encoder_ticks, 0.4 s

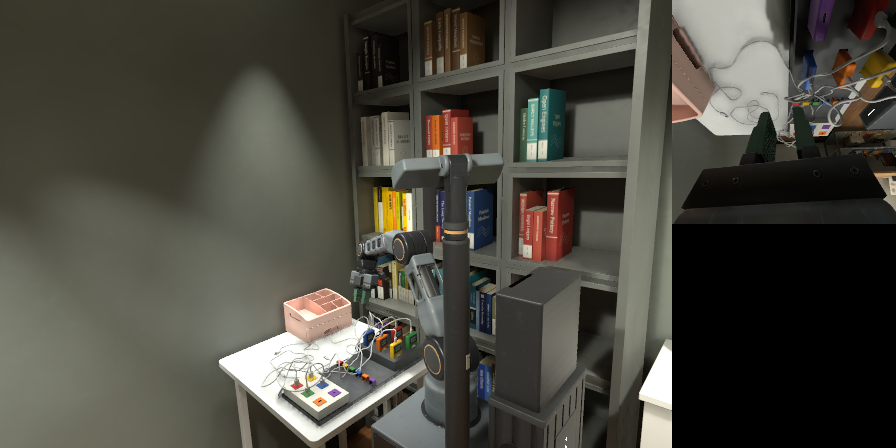R joints 22 28 82 15 77 55, 528 -139 208, -2 29 -96, -99 -15 -3, 24. Torso joints 400. Base. Camera -460 832 762, 74 -65 -18, -67 -74 -6
2301,2371,2983,2223,2927,2668,24,400,0,0,2048

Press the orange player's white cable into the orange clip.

2336,2380,3138,2447,2633,2953,24,400,0,0,2048
